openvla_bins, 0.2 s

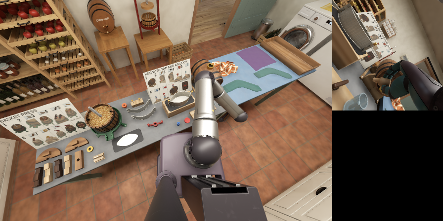R 388 -94 878, 0 -25 97, -59 -78 -20, 19, tips 15 30 124, 24 62 126, 6 66 125, -10 42 56, -22 42 50. Base. Camera 913, 0 -45 -89

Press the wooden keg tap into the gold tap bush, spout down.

135 126 131 137 134 101 12 128 128 128 128 128 128 128 128 128 128 128 128 128 128 128 128 128 128
